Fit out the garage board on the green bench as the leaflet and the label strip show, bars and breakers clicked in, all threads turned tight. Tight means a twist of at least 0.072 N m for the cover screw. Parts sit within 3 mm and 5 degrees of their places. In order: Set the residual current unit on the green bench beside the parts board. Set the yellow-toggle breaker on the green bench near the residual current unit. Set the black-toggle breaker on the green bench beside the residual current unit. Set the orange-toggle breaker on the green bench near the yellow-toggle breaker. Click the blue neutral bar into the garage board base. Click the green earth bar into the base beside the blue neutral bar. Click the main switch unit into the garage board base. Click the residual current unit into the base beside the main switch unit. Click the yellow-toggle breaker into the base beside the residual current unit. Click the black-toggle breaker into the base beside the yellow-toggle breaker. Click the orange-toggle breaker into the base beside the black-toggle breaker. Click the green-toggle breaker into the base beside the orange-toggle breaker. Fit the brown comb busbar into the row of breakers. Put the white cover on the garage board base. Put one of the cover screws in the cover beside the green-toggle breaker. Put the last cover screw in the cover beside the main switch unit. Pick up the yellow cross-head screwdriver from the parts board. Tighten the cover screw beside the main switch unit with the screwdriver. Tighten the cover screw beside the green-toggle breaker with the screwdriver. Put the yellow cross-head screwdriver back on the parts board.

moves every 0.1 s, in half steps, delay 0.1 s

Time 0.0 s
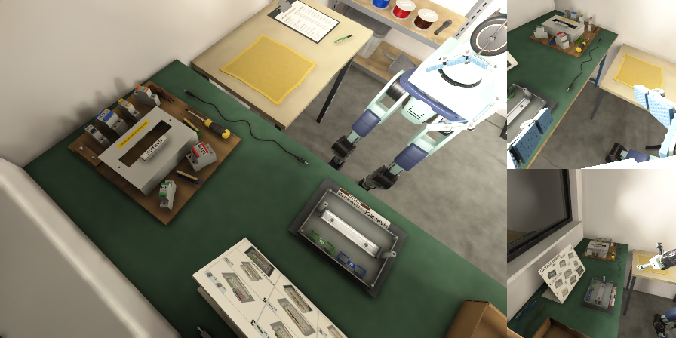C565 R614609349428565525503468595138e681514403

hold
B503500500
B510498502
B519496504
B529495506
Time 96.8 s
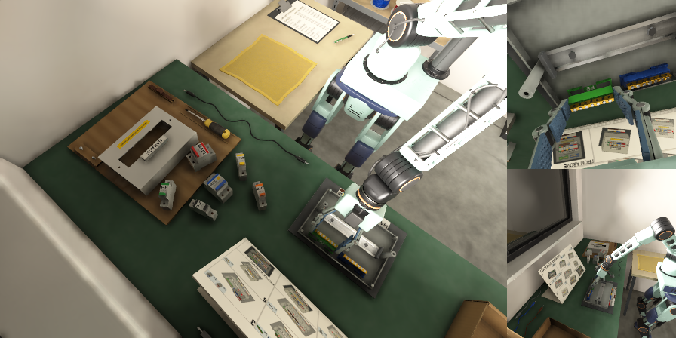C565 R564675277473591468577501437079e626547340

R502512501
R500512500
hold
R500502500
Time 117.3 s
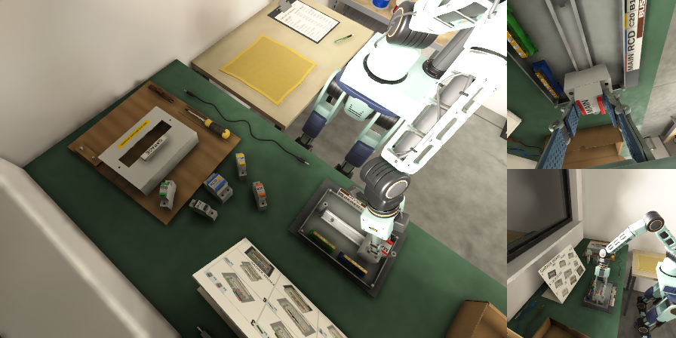C565 R598665272538587468563501578043e607543345

R505532496502500504500
R506540494
R506542494503500502500
R506538494
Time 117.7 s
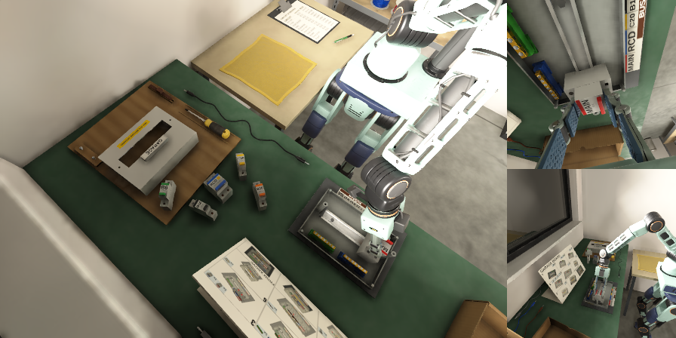C565 R598666272537587468563501578043e607543344

R505528496
R504518498502500501500
R501506498
R500496500500500500500
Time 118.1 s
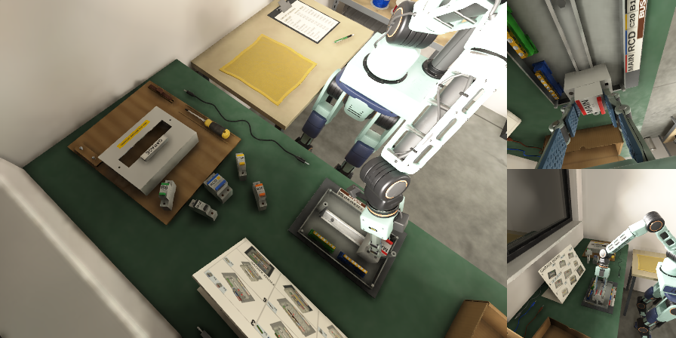C565 R598666272538587468563501578043e607543345

R500494500
hold
hold
R501496498502500501510
R500498500502500501508
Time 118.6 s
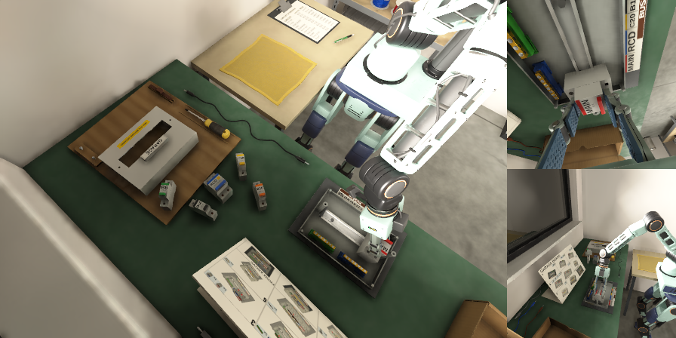C565 R598666272538587468563501578044e607542345

hold
hold
hold
hold
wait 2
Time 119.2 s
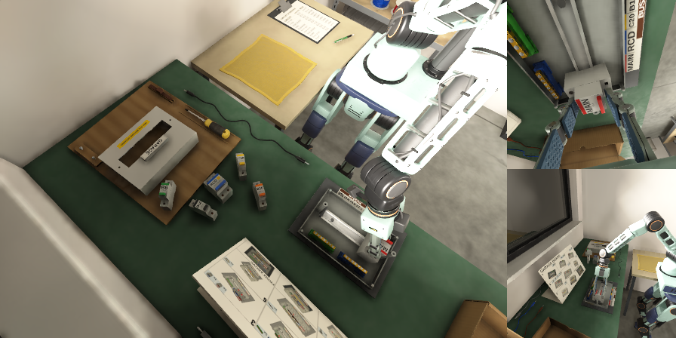C565 R598665272538587469563501578051e607542345

R500478500
R500452500
R494428501499504502500
R483420504500508507500e527460540
R458432511501518517500e534458543
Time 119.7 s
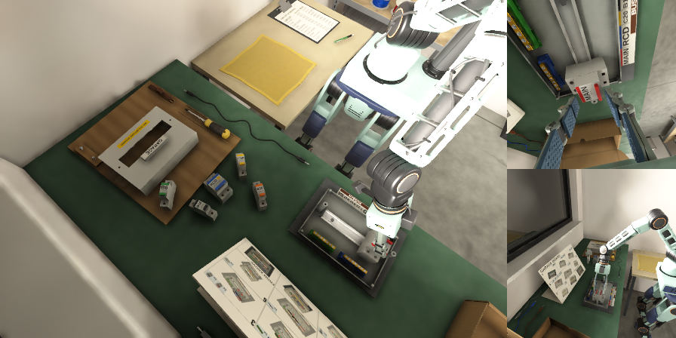C565 R597654272536587467565502576051e610535352

R434452515500530526500e536462544
R416468520498540529500e534468543
R407476520496542533507
R397478525494546529500
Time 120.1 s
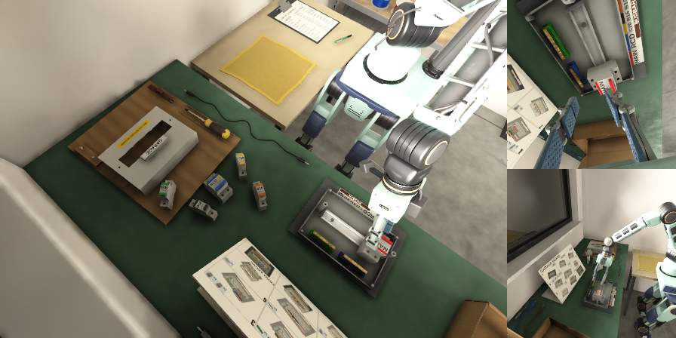C565 R582644276510592461579516559051e618528361

R391478530492548523500
R387480537493548515500
R384484541493548507500e500502496
R384490545494546501500
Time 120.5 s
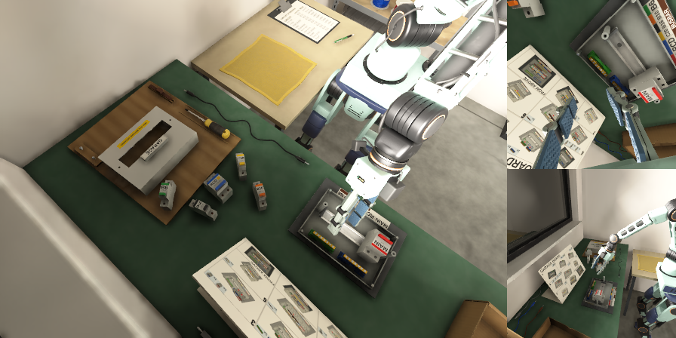C565 R558639283483589458591531527058e619526364

R385496548495546497500
R384500552494546494500
R388504557493546493500e465514480
R393508560491544492500e460516482
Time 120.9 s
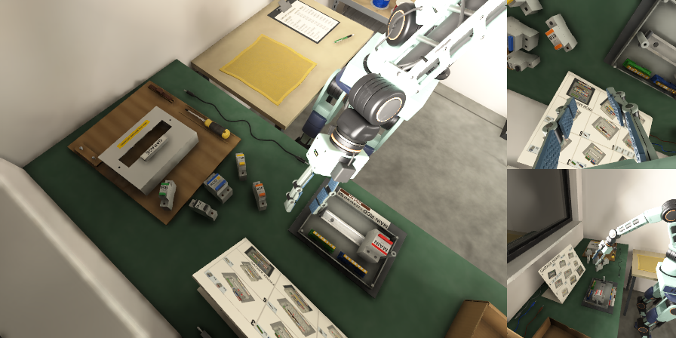C565 R533638293472588462596528493058e613528361

R395512561489544491500e453518485
R396518567489544488500e444520488
R401522567487542487500e436520493
R407526569482540487500e430522498
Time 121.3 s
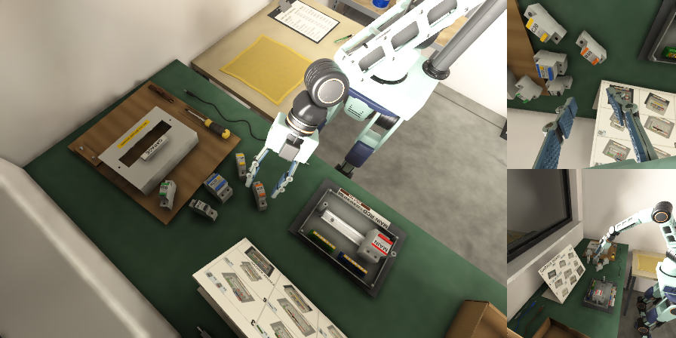C565 R510641307467588465590517460058e600533358

R412530568482538487500
R426538557486532489500
R446544541489522491500
R470546526494512494500
